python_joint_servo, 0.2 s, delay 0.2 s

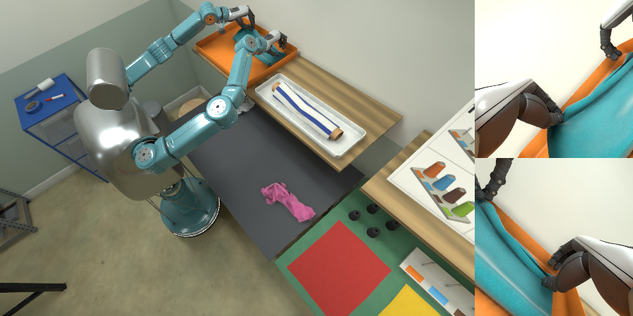R joints 111 16 -87 54 52 -51 48, 772 -127 433, 49 2 -87, 87 4 49, 25, tips 15 27 125, 21 67 125, 4 67 126. L joints 104 5 -58 37 50 -47 16, 786 73 455, 51 -14 -85, -82 24 -53, 0, tips 14 -37 125, 18 -50 125, 4 -48 126. Torso joints 294. Base. Camera 146 -798 1073, 21 47 -86, 79 -60 -13
right.servo_j([1.945, 0.284, -1.517, 0.942, 0.916, -0.892, 0.837])
right.gripper.move(0.025)
right.move_thumb(0.015, 0.027, 0.125)
right.move_index(0.021, 0.067, 0.125)
right.move_middle(0.004, 0.067, 0.126)
left.servo_j([1.819, 0.086, -1.011, 0.650, 0.874, -0.828, 0.279])
left.gripper.move(0.000)
left.move_thumb(0.014, -0.037, 0.125)
left.move_index(0.018, -0.050, 0.125)
left.move_middle(0.004, -0.048, 0.126)
torso.move(0.294)
base.move(0.000, 0.000, 0.000)

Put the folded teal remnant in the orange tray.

right.servo_j([1.945, 0.294, -1.516, 0.951, 0.914, -0.894, 0.839])
left.move_thumb(0.017, -0.060, 0.116)
left.move_index(0.020, -0.035, 0.119)
left.move_middle(0.005, -0.039, 0.122)
